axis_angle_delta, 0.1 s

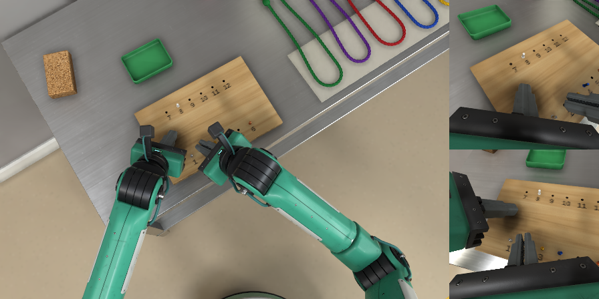R 654 -237 47, 64 23 -73, 35 -94 0, 3. L 718 -191 31, 48 -53 -70, -74 -67 0, 0. Camera 430 -165 1003, 19 -11 -97, -54 -84 -1

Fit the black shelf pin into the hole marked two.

right position: 0.2 -0.1 -0.7; rotation: 0.08 1.00 0.02 0.1; gripper: 0.0
left position: 0.0 0.0 -1.3; rotation: 0.64 0.76 0.05 1.3
